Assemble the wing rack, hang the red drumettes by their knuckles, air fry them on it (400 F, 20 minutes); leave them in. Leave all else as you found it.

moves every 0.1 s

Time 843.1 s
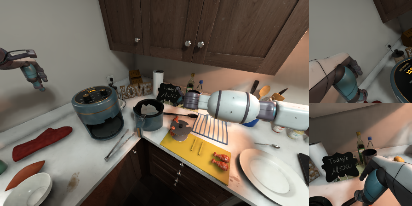C536 R543621408456577547574501567020t521530653i522586655m509554592e639560297 L363557365487597520550524417050t522477653i530407654m506407654e331508226 E500536

hold
hold
hold
hold
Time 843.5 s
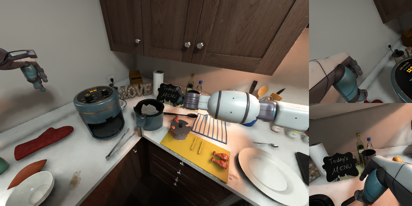C536 R543620408456577547574501567020t521530653i522586655m509554592e639560298 L363557365487597521550524417050t522477653i530407654m506407654e332508227 E500536

hold
hold
hold
hold
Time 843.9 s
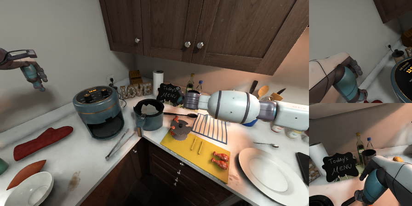C536 R543620408456576547574501567020t521530653i522586655m509554592e639560298 L363556365487597521550524417050t522477653i530407654m506407654e332508227 E500536

R502502503499491498500
R504503506497481495500
R507504509496471493500e513482488
R507503509496465492500e510476491
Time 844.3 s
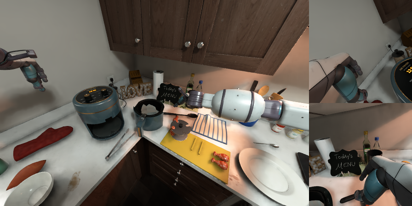C536 R544621409452581534557499582020t521530653i522586655m509554592e642557295 L363557365487597521550524417050t522477653i530407654m506407654e332508227 E500536

R507504508496464492500e505474496
R506504508497467493500e500475502
R505505508498470493500e493470509
R504506507499474494500e490473511
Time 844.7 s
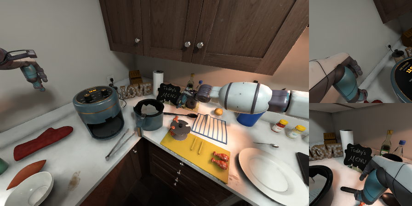C536 R546625411452587507515500599020t521530653i522586655m509554592e642546296 L363557365487597521550524417050t522477653i530407654m506407654e332508227 E500536

R504503507501477494500e490481510
R503506505501479495500
R503507505501479495500
R502508505501477494500e494527507
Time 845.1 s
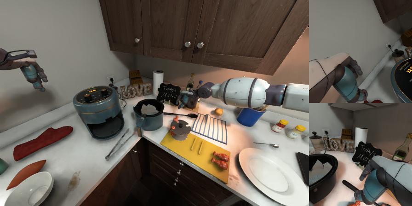C536 R548627413459591495484499599020t521530653i522586655m509554592e638543300 L363556365487597521550524417050t522477653i530407654m506407654e332508227 E500536

R502509505501475494500e493540506
R503512504501475494500e490546507
R503513506501472496500e483549510
R503517506501469498500e473554515
